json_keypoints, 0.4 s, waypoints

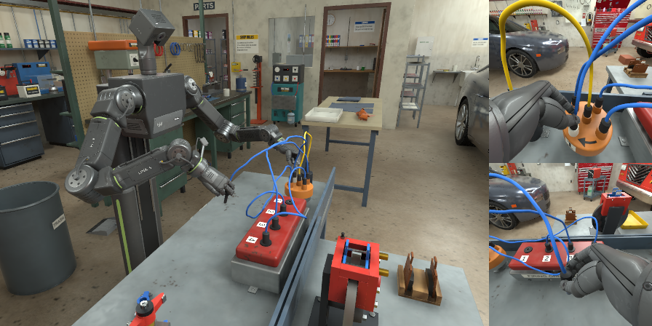R 487 -213 226, 4 65 -76, 94 -29 -19, 11, tips 13 27 104, 20 50 106, 5 51 104, -8 36 47, -18 35 43. L 609 198 162, 27 -57 -78, -91 -42 -1, 0, tips 12 -31 105, 14 -44 106, 5 -37 55, -8 -35 49, -18 -35 45. Base. Camera 892 -1021 647, -37 86 -35, 92 38 -2
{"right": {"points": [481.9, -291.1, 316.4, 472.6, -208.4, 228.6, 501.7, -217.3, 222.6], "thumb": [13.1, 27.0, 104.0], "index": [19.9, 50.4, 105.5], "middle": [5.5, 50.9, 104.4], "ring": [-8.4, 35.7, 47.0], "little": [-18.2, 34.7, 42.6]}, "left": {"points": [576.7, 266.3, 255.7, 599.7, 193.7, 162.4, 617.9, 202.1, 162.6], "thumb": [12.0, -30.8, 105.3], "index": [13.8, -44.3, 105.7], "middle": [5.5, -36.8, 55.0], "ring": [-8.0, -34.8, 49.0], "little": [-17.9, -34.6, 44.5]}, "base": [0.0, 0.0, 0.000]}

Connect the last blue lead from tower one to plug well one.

{"right": {"points": [475.0, -239.4, 314.1, 483.6, -159.4, 224.5, 501.8, -167.1, 221.6], "thumb": [14.1, 39.1, 101.0], "index": [18.3, 41.5, 102.5], "middle": [5.2, 45.8, 102.4], "ring": [-8.8, 35.2, 46.7], "little": [-17.6, 33.9, 43.2]}, "left": {"points": [576.0, 266.7, 257.6, 599.0, 194.1, 164.3, 617.2, 202.5, 164.5], "thumb": [13.0, -41.3, 102.1], "index": [15.6, -34.1, 102.0], "middle": [5.5, -36.8, 54.9], "ring": [-8.1, -34.9, 48.8], "little": [-17.6, -34.7, 44.5]}, "base": [-0.1, -0.1, 0.000]}
